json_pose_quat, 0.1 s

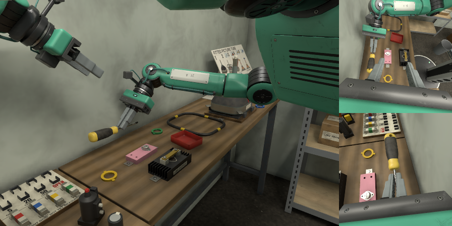R 604 208 85, -18 70 -69, 94 32 9, 5. L 477 325 301, 11 -74 -66, -98 -20 6, 50. Camera -116 492 414, 78 -51 -35, -55 -83 0
{"right": {"position": [0.604, 0.208, 0.085], "rotation": [0.295, -0.522, -0.757, -0.261], "gripper": 0.005}, "left": {"position": [0.477, 0.325, 0.301], "rotation": [0.282, 0.713, -0.567, 0.300], "gripper": 0.050}}

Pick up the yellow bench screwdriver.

{"right": {"position": [0.582, 0.201, 0.115], "rotation": [0.328, -0.521, -0.725, -0.308], "gripper": 0.000}, "left": {"rotation": [0.281, 0.714, -0.567, 0.299]}}
